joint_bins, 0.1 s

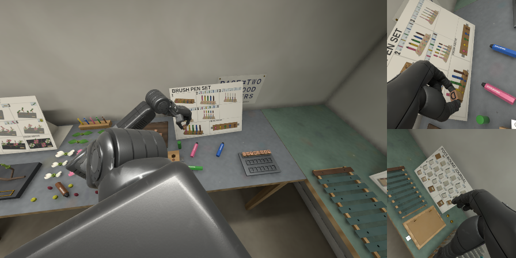R joints -7 119 22 99 109 -63 21, 441 -412 481, 0 0 -100, 100 0 0, 96, tips 15 -12 123, 21 106 124, 4 106 125, -13 107 122, -28 104 102. L joints -37 38 50 129 54 -76 3, 252 482 166, -1 1 -100, -99 -16 0, 5, tips 14 -32 124, 16 -60 125, 7 -43 64, -10 -41 57, -21 -41 52. Torso joints 380. Base. Head 57 48. Camera 32 65 670, 37 55 -75, 83 -55 0

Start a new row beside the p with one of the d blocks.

128 128 128 128 128 128 128 255 128 128 128 128 128 128 128 128 128 128 128 128 128 128 128 145 134 103 134 109 118 155 0 128 128 128 128 128 128 128 128 128 128 128 128 128 128 128 128 128 128 128 128 128
